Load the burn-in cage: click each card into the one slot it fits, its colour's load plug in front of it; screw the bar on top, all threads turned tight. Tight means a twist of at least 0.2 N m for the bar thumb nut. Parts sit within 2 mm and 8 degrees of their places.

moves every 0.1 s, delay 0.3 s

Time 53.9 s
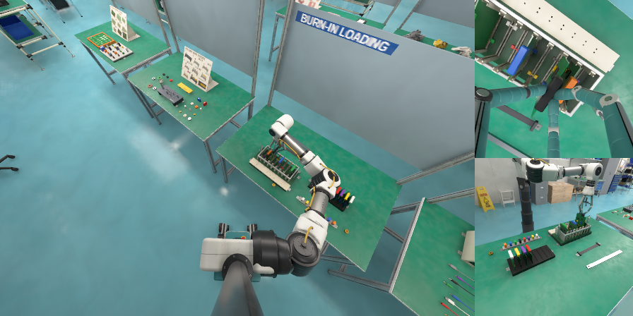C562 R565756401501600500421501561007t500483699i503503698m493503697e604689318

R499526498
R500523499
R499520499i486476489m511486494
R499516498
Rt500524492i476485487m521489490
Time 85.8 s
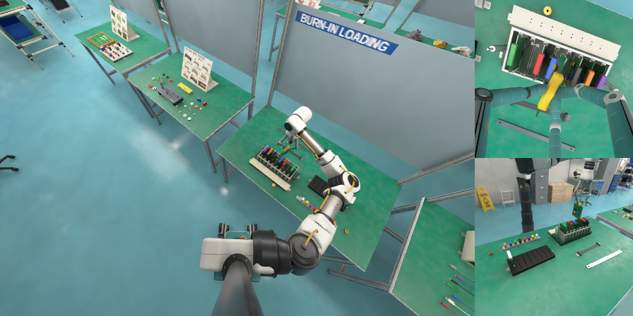C562 R575731394500600500431500572007t500483699i506504697m498504699e615677313

R498517499i485487492m518476487
R498507498501500500500
hold
hold
hold
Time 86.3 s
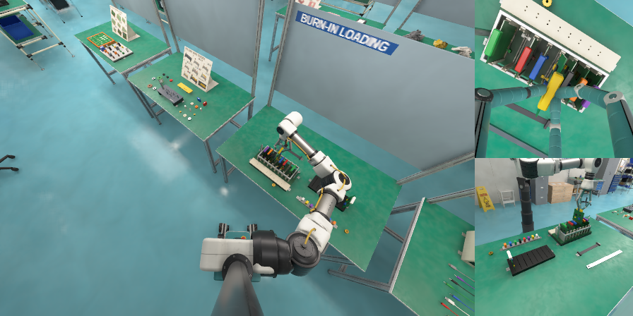C562 R572743396500600500425500566007t500483699i506504697m498504699e612682314

R500506501499503500500t500524491i486487493m517475487
R500515502499505500500
R500524502
R499529501
R500534499500501499500
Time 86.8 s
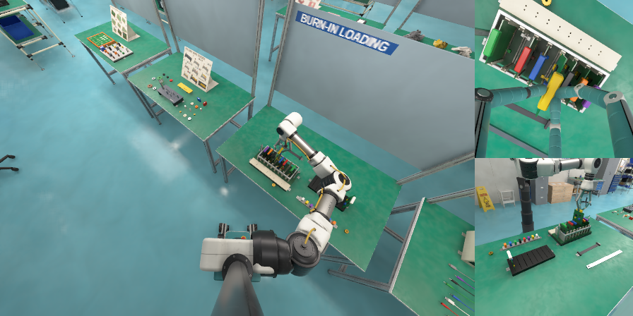C562 R573745396500600499427500568007t500483699i507504697m498504699e611683314

R499538499e496513498
R499537499i487488493
R499533499
R499527498
R499526498
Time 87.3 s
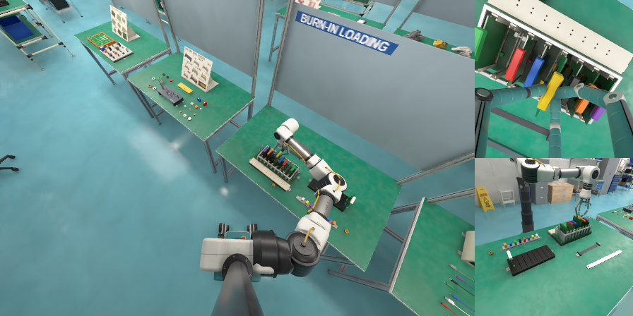C562 R573760397500600499428501569007t500483699i507504697m498504699e610688313

R499523499
R499520498
R499516497
Rt500524492i479489490m523484487
hold
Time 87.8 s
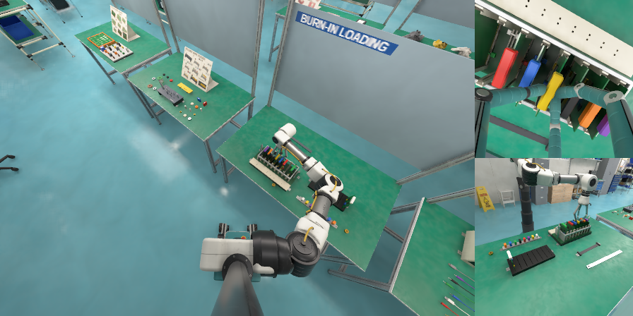C562 R573768398500600499428501570006t500482698i507503697m498503698e609692314

R500512498
hold
R500510499499500501500t500517495i485491493m517487491
R500505499t500506498i495497498m506495497
R499499499t500499500i500500501m499500500
R499497498t500498500i501500500m499500500
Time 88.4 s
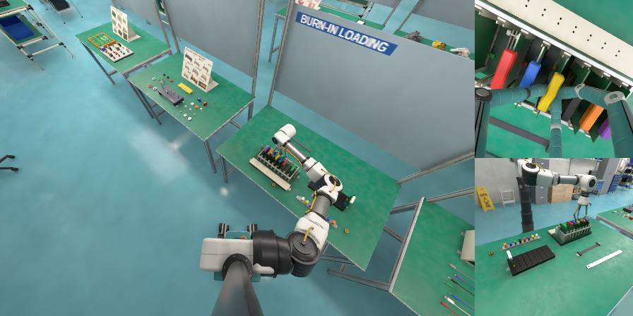C562 R574769399501600499428501570006t500483698i506504696m499504698e609692315

Rt500498500i501500500m498500500
R500496497t500498500i501500500m498500500
R500494497t500497500i503501500m497501500
R500486498t500499500m497501500
R501475497500501500500t500501500
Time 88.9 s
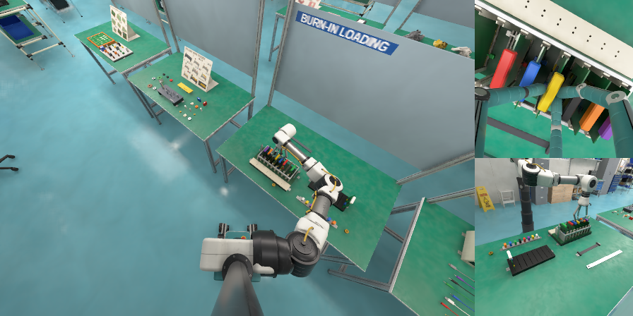C562 R573769397500600498428501570012t500480698i508506697m496506698e609692313

R506464494500505500500t500503500i501500499m498499499
R514460488500512500500t500503500
R529468478500523499500t500501501i504502502m493502501
R545480468500534499500t500499501i505503502m490504501e536489466
R558491459500543500500t500498501i505502502
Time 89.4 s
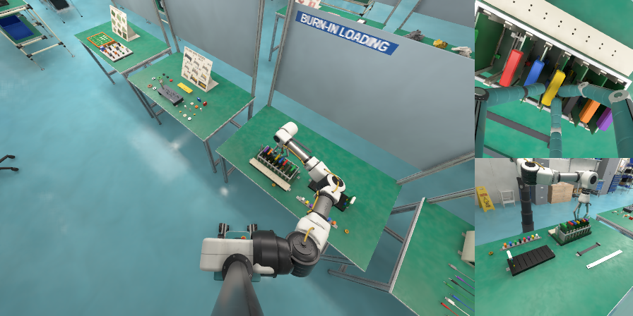C562 R574760396500600499431501572015t500481698i511507697m493507698e612689311

R566497453500549500500i503501501m495501501
R570498451500553500500i502501501
R570499450500554499500
R570498450500554499500
R570498450500554499500
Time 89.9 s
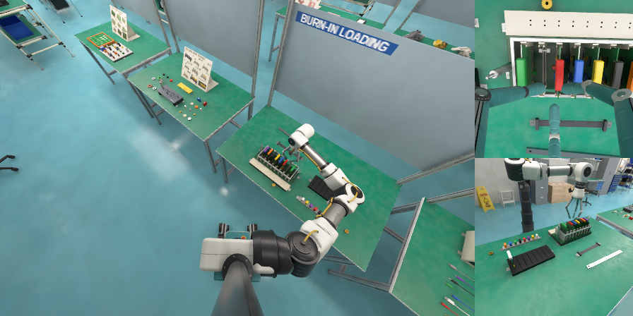C562 R596754381500600499480501598027t500480699i517510699m482511699e629684292

R570498450500554500500i501500500
R570498450500554500500
R571498450500554500500
R571498451500554500500
R571498451500554500500
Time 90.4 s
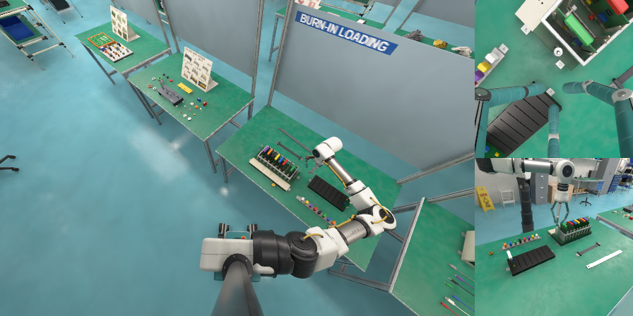C562 R627754361500600499558500582028t500480699i518510699m482510700e642674267

R570498451500554499500
R570498450500554499500
R570498450500554499500
R569499451500552499500
R565501454500549499500
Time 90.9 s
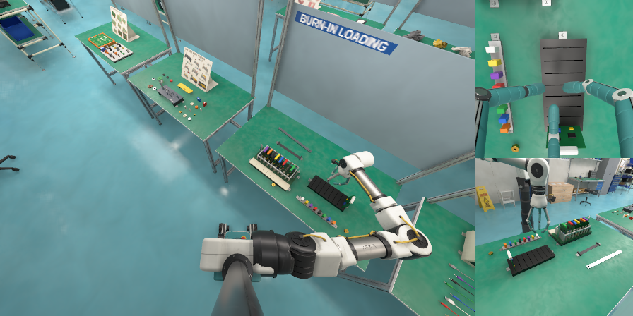C562 R658754341500600500599500514029t500480699i518510699m482510700e645659250

R554511461500541500500
R541522470501532500500
R525536481500520499500
R512544490500511499500
R503542496
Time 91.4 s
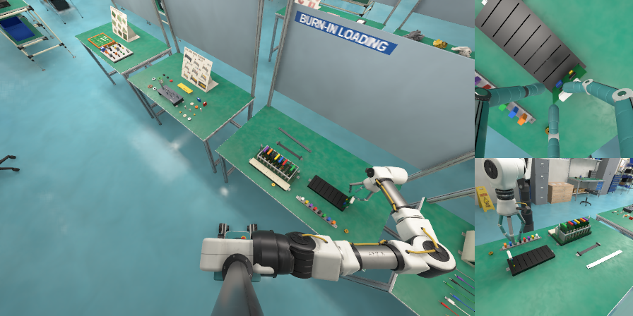C562 R686756322499600500583500445029t500480699i518510699m482510700e645653244

R500532498
R498517499
R498506499
hold
R498499499
